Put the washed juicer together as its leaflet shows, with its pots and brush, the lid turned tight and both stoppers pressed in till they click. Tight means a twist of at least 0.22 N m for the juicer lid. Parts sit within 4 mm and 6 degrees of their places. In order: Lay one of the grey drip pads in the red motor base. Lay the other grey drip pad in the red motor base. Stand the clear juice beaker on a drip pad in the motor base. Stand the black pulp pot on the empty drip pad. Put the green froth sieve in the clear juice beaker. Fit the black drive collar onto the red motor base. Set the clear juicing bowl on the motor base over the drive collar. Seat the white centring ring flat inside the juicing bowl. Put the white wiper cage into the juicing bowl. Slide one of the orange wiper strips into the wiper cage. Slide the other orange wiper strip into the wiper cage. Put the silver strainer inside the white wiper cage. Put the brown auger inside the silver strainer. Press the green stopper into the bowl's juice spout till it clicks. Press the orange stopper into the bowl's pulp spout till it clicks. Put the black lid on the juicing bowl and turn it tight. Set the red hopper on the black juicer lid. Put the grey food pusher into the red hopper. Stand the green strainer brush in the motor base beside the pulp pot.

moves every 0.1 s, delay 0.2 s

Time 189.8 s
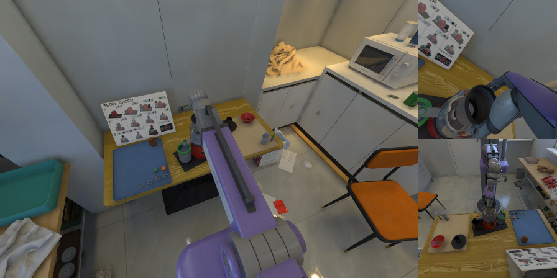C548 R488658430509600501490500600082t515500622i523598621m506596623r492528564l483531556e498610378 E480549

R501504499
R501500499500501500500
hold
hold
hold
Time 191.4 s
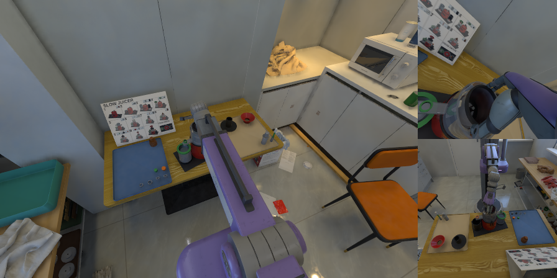C548 R488672430508600500491501600082t515500622i524598621m506596623r492528564l483531556e498621378 E480549

hold
Rt500511500i500496501m500493500r500500499
Rt501500500i499500500m500501500r501500500l501500500
Rt500499500i500501500r501500500l501500500
Rm500501500r499500500l499500500
Rt500500501i500501500m500501500r499500500l499500500
Rt500498500i500502499m500502500l500500501
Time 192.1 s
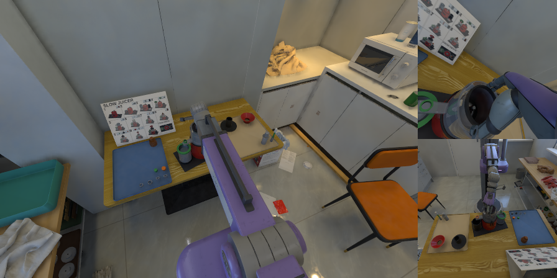C548 R488672430508600500491500600085t515498622i524598621m506598623r492528564l483531556e498621378 E480549

Rt500497500i500503499m500504500
Rt500497500r500500503l501499504
Rt500497500i500501500r500502506l500500509
Rr500502506
Rt500496499r500502505
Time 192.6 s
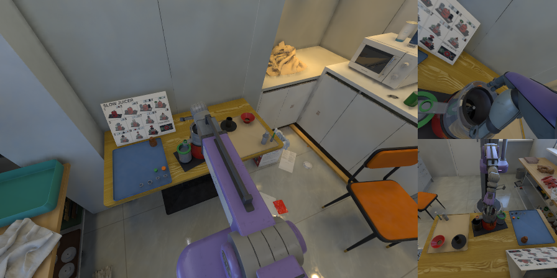C548 R488672430508600500491501600090t515496623i524601620m506601623r492528568l482530560e498621378 E480549

Rr500500502
Rr500500501
Rt500496499
hold
R501491499t500501500i500497501m500497500r499501505l500501506
R500475499t500505500i500494502m500494500
R489470502500498500500t500509500i500491503m500491500
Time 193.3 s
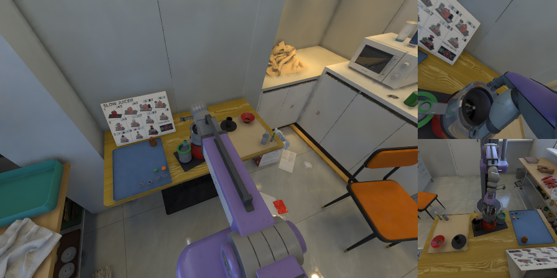C548 R488671430508600500491501600091t515494622i524601620m506601623r492530574l482531566e498620378 E480549

R469481506500495501500t500511500i500490502m500490500
R451498510500492501500t500510500i500489502m500489500
R442508511500491502500t500510500i500489501m500489500
R441514511500490502500t500508500i500489500m500489500
R442517511500491502500t500506500i500491500m500489500
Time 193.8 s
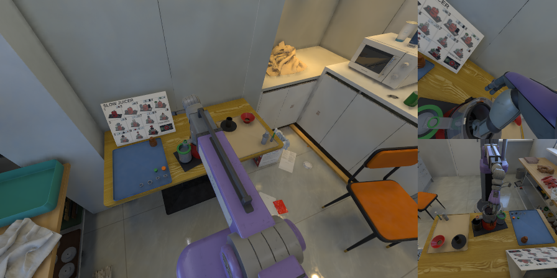C548 R472665433507600501482501598062t515509622i524585623m506586623r491531579l482532571e487615383 E480549

R444520511500491502500t500505500i500493500m500494500
R445524510500491502500t500506500i500497500m500494500
R446528510500491503500t500507500i500497500
R448530509500491503500t500501499i500495499m500496499r500500499l501501500
R450533510500491502500t500508498i499491499m500493498r500499496l501500498
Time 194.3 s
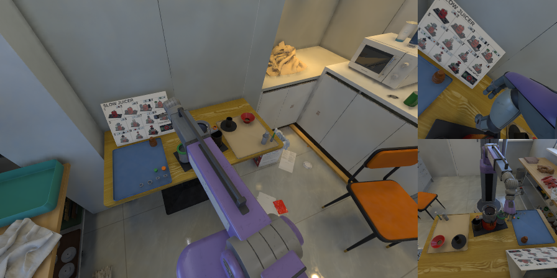C548 R444675438504600501467501594041t515518623i524575623m506574623r491531579l482532571e467624391 E480549

R451535509500492502500t500498500i500499500m500501500r500500499l500501500
R452537509500492502500t500501500i500503500
R454538509500492502500t500500501m500504501
R455538509500492502500i500502500
R457538508500493502500l501500501
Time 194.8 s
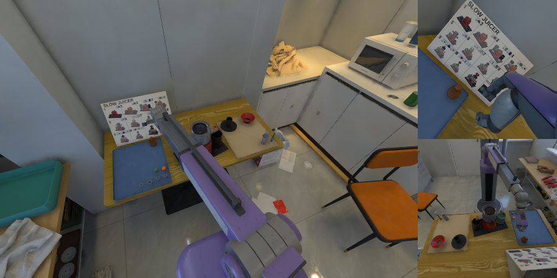C548 R420693443502600501454501589037t515521622i524573623m506573623r491531578l481532570e449639399 E480549

R464533507500494502500
R475526505500496502500
R488518503
R496511500
R500506500
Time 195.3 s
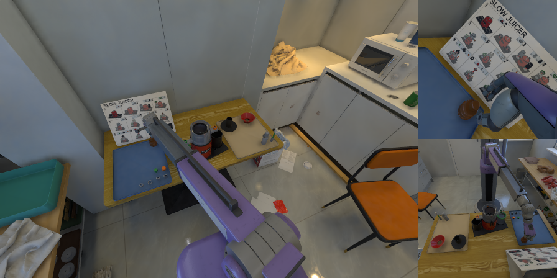C548 R404708446501600500447500585036t516522622i524573623m506573623r491532578l482532570e437652404 E480549

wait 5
R501498499
hold
R501497498
hold
hold
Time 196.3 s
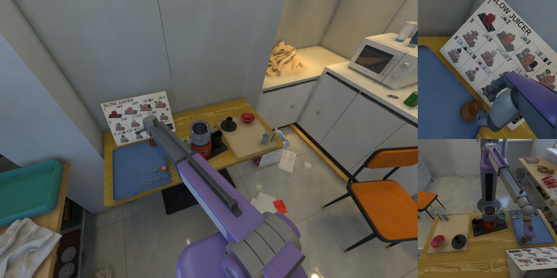C548 R404710446500600500447500585036t516522622i524573623m506573623r491532578l482532570e436654404 E480549

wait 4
R502508500
R502518500500499500500
R501520500
R501513500
R501505499
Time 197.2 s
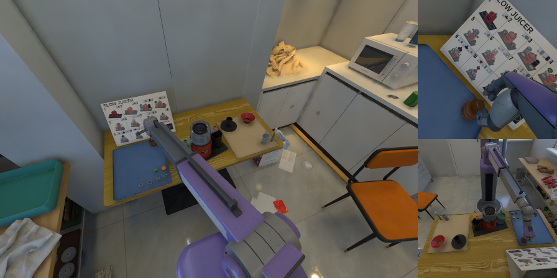C548 R404714446500600500446500584036t516522622i524573623m506573623r491532578l482532570e436659405 E480549

hold
hold
R501499500
hold
hold
Rt499503500i500499500m500498500
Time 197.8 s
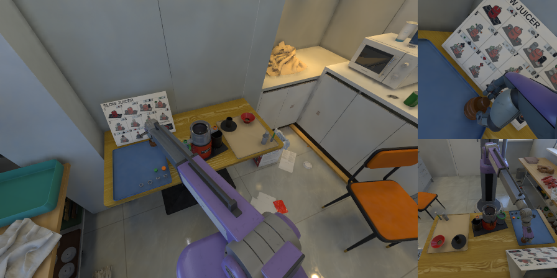C548 R404717446500600500446500584036t516522622i524573623m506573623r491532578l482532570e436660405 E480549

Rt499506500i500496500m500494500
Rt500509500i500492500m500491500
Rt500505500i500490500m500495500
Rt500505500i500495500m500495500
Rt500502500
Rt501506498i499497499m500497499r500499498l501500499
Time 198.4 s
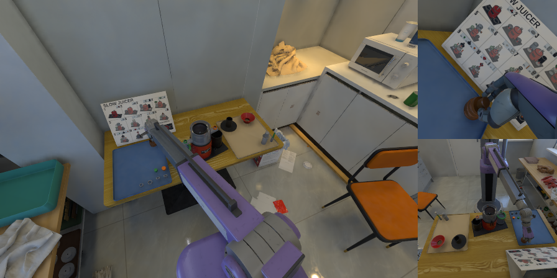C548 R404717446500600500446500584021t515530622i524565623m506566623r491532578l482532570e436660405 E480549

Rt501510496i499494499m500495498r500499496l501499496
Rt501514495i499492498m500493497l502499496
Rt501514495i499492498r500499496l502499496
Rt501515495i499490498m500492497r500499496l502500496
Rr500499496l501499496
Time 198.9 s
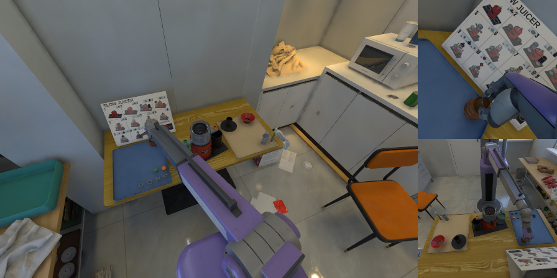C548 R404717446500600500446500584017t515532622i524564623m506563623r491531575l483531567e436660405 E480549

Rt502516494r500499496l501499496
Rr500499496l501500496
R505490499t502518494r500499496
R512475497500499500500i498491498m499492497r500499496l500500498
R522460495500498500500t503518493r500500496l500500498
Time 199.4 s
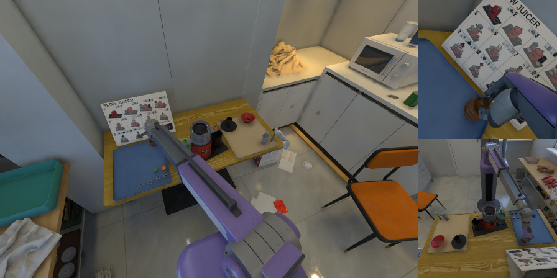C548 R404717446500600500446500584016t515532622i524563623m506563622r491529570l484530560e437660405 E480549

R530452494500496500500r500500496
R535449493500496500500t503519493i498490498r500500496l500501499
R536448493500495500500t503518493
R536448493499496500500
R537449493499495500500
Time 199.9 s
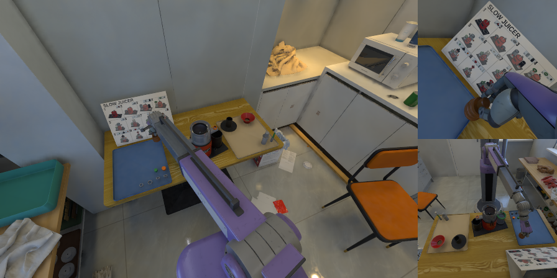C548 R416697444500600501443500582016t515532622i523563623m505562622r492528566l483531557e450641401 E480549

R538450493500495500500
R539451493500495500500
R541452492500495500500
R543454492499495500500
R546457491499495500500
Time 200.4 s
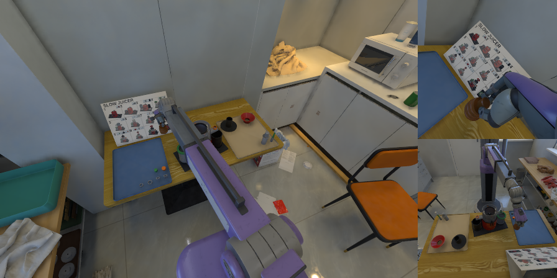C548 R433674440500600501436500577016t515532622i523563623m505562622r492528565l483531556e468621398 E480549

R549461491500494500500
R552467490500494500500t502517493r500501498
R556473489500493500500
R559480489499493500500
R560486489499493500500
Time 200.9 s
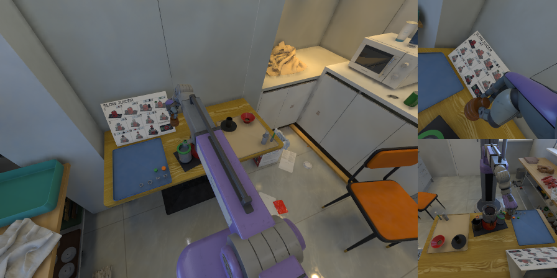C548 R456655436500600501429499571016t515532622i523563623m505562622r492529565l483531556e490606394 E480549

R560491489499493500500t502520493
R558495489500493500500t502521492i499489497m500492497
R547503491500494499500
R528512495t503520492
R511516498
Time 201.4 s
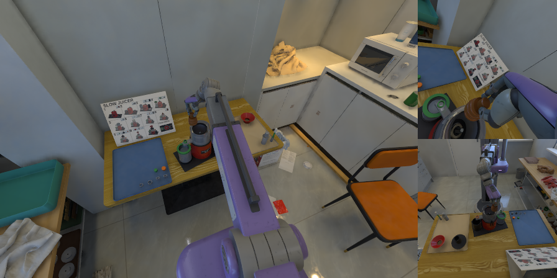C548 R484650430499600501421499562016t514532622i524563623m505562623r492529564l483531556e514604391 E480549

R503512500
R501507499
hold
R500500499
hold
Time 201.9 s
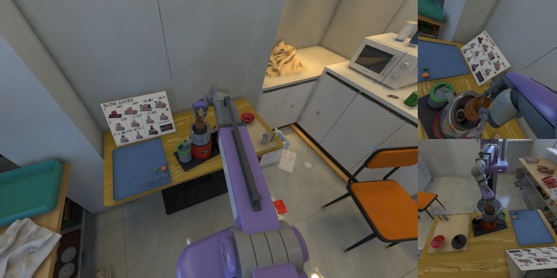C548 R488656430500600500420500560016t515532622i524563623m505562623r492529564l483531556e516608391 E480549

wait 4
R501499500m500491496
R501500500
hold
hold
hold
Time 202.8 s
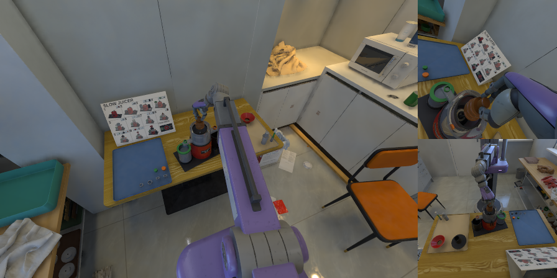C548 R488657430500600500420500560016t515532622i524563623m505562623r492529564l483531556e516608391 E480549

R501501499500499503500
R501505500500499505500
R502511500
R501515500
R501520499
R500522499
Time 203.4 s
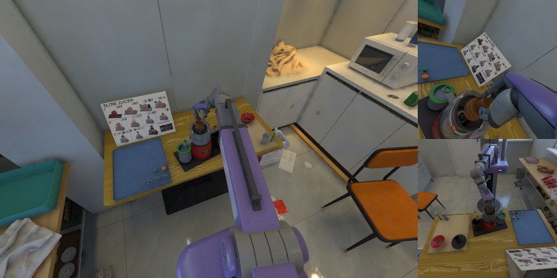C548 R488661430496600500420497560016t515532622i524563623m505562622r492529564l483531556e518613391 E480549

R501524499
R501524499
R501523499
R500521499
R500516499
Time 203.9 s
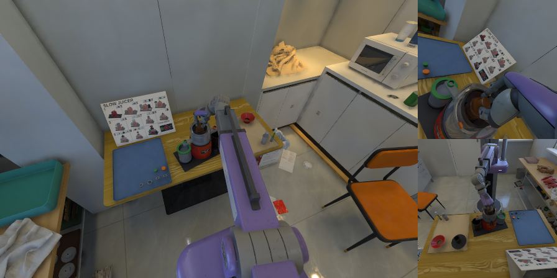C548 R488672430496600500420497560016t515532622i524563623m505562622r492529564l483531556e518622391 E480549

R501511500
R501505499
hold
Rt504520493i497488497
hold
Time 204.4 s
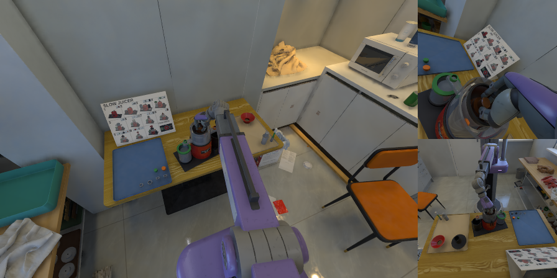C548 R488678430496600500420497560016t515532622i524563623m505562622r492529564l483531556e518627391 E480549

hold
Rt501510497i499493499m500495499r500500499
R500499500t499500500i501499500m500501500r500500501l501500500
Rt499499500i501500500r499500500l499500500
Ri500501500r500500499l499500500
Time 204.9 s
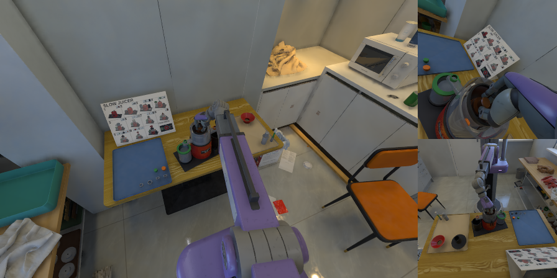C548 R488678430496600500420497560017t516531622i523564623m505563623r492529565l483531556e518627391 E480549

Rt500500499i500501500m500501500r500500499l500500501
Rt500499500i500501500m500501500l501500500
Rt500497500i500504500m500504500
Rt500497500
Ri500502500r500500501l500500502
Rr500501505l500500508
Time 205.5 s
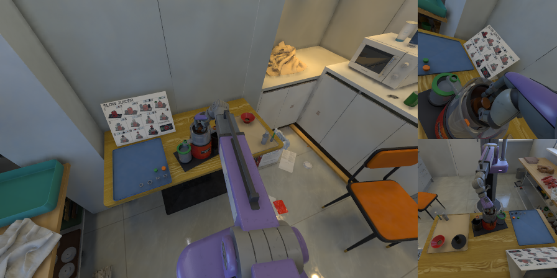C548 R488678430496600500420497560024t515528622i524567623m505566623r492529564l483531556e518627391 E480549

Rm501500500r500501506l500499508
Rm501500500l500500505
Rr499500506l500500505
Rr499500505l500500505
Rr500500505
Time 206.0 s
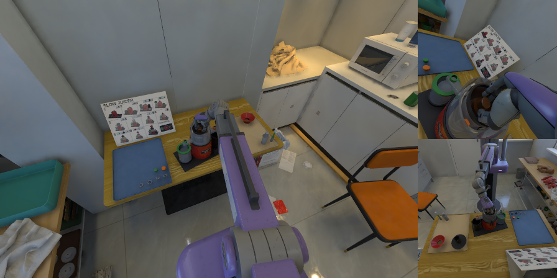C548 R488678430496600500420497560026t515527622i524568623m506568623r492530571l482531563e518627391 E480549

R501497499t500499500i500501500m500502500r500501503l500501502
R501484499t500495500i500505500m500505500l500501502
R500470499t500494500m500506500r500501501l500502503
R496457497500501500500i500504500
R489456493
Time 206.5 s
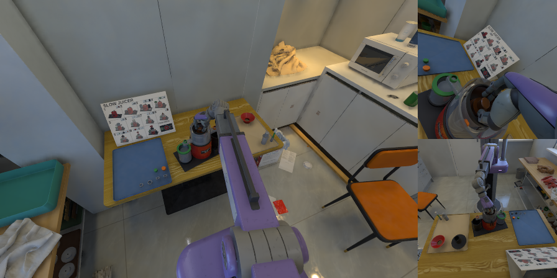C548 R488674430496600500420497560032t515524622i524571623m506571623r491531577l482531568e518622391 E480549

R475475484499502501500
R461499477498503501500
R453518472497504501500
R451524472498504501500
R453528472498504502500
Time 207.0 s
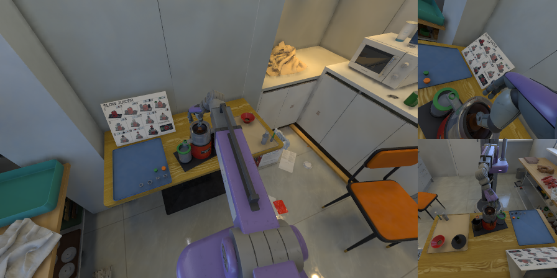C548 R477664424495600499422497562038t515521622i524574623m506574623r492531578l482532570e506616384 E480549

R455530473498504502500
R456533474498503502500
R457535475498503501500
R460538476498503501500
R462539477498503502500
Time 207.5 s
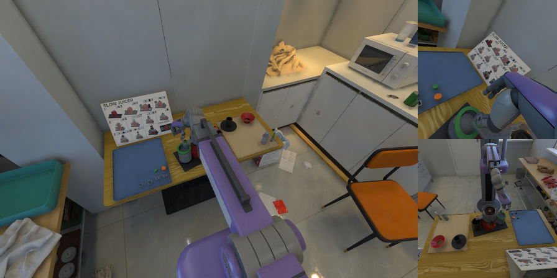C548 R454679411493600495426498567038t515521622i524574623m506574623r492531578l482532570e488629373 E480549

R463542478499503502500
R464542479499503502500
R464543479499503501500
R465543479498503501500
R466542480498503501500
